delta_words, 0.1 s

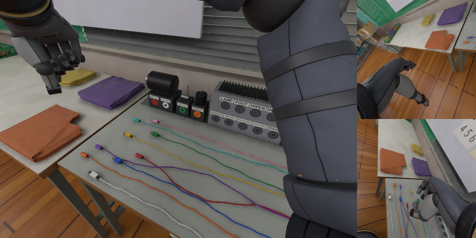R -219 138 269, -2 100 0, -44 -1 90, 13, tips 17 27 107, 18 67 108, 6 43 74, -10 40 66, -21 39 59. L -581 82 -11, 0 100 0, 47 0 -88, 96, tips 15 12 123, 21 -106 124, 4 -106 125, -13 -107 122, -28 -104 102. Base. Head -28 38. Camera 1305, 0 62 79, 100 0 0

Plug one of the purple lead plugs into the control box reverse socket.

R left 14 down 45 away 23 cw 6 tipleft 4 open 1t500500499i500500500m500500500r500500500l501500500 L right 0 B500500500 E501500
